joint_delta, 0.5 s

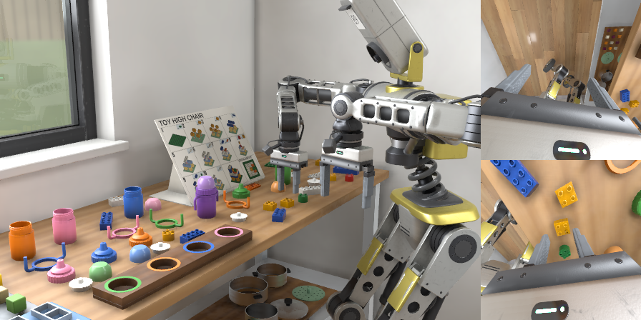R joints 95 52 -108 130 -97 77 40, 323 -173 61, 0 0 -100, 63 -78 0, 46. L joints 124 77 -115 132 -79 92 -97, 311 290 173, 0 0 -100, 50 -87 0, 110. Torso joints 375. Base. Camera 744 1436 545, -16 -96 -23, -99 17 0

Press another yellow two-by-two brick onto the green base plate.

R451486461473431454505500 L496501497502494496500500 T503 B500500500
